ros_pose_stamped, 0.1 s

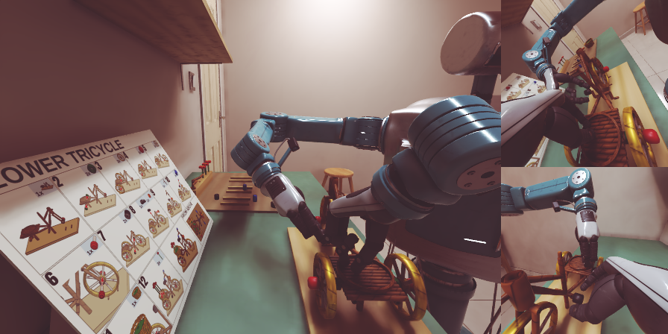R 538 -180 883, -42 49 -76, 76 65 0, 19, tips 15 23 125, 15 70 126, 7 44 70. L 597 -96 891, 0 -1 -100, 29 96 -1, 0, tips 15 -38 124, 16 -58 125, 6 -44 74. Base. Camera 923 10 1121, -69 -67 -25, -69 72 -1
right_pose: {position: {x: 0.5379, y: -0.1805, z: 0.8829}, orientation: {x: -0.390, y: -0.854, z: -0.145, w: 0.313}}
right_gripper: {position: 0.0191}
right_thumb: {thumb_x: 0.0152, thumb_y: 0.0227, thumb_z: 0.1249}
right_index: {index_x: 0.0154, index_y: 0.0695, index_z: 0.1257}
right_middle: {middle_x: 0.0067, middle_y: 0.0441, middle_z: 0.0697}
left_pose: {position: {x: 0.5966, y: -0.0956, z: 0.8908}, orientation: {x: 0.146, y: 0.989, z: -0.005, w: 0.001}}
left_gripper: {position: 0.0000}
left_thumb: {thumb_x: 0.0155, thumb_y: -0.0382, thumb_z: 0.1242}
left_index: {index_x: 0.0159, index_y: -0.0575, index_z: 0.1252}
left_middle: {middle_x: 0.0062, middle_y: -0.0435, middle_z: 0.0743}
base: {forward: 0.0000, left: 0.0000, turn_left: 0.000}

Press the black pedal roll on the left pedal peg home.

right_pose: {position: {x: 0.5396, y: -0.1810, z: 0.8813}, orientation: {x: -0.390, y: -0.853, z: -0.145, w: 0.315}}
right_gripper: {position: 0.0194}
right_thumb: {thumb_x: 0.0157, thumb_y: 0.0225, thumb_z: 0.1248}
right_index: {index_x: 0.0152, index_y: 0.0698, index_z: 0.1257}
right_middle: {middle_x: 0.0066, middle_y: 0.0441, middle_z: 0.0713}
left_pose: {position: {x: 0.5987, y: -0.0962, z: 0.8743}, orientation: {x: 0.147, y: 0.989, z: 0.000, w: 0.000}}
left_gripper: {position: 0.0060}
left_thumb: {thumb_x: 0.0135, thumb_y: -0.0340, thumb_z: 0.1247}
left_index: {index_x: 0.0139, index_y: -0.0678, index_z: 0.1278}
left_middle: {middle_x: 0.0062, middle_y: -0.0436, middle_z: 0.0736}
